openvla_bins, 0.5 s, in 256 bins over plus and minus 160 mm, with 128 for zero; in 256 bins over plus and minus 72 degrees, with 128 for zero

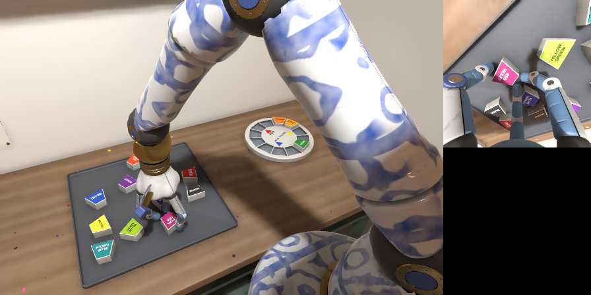R -136 153 686, -2 77 63, -77 -42 48, 39, tips 0 -53 146, 13 8 147, -13 7 147. Base. Camera 1385, 3 -78 -63

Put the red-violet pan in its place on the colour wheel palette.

128 130 129 128 128 128 66 128 132 128 126 127 128 130 127 128 128 128 128
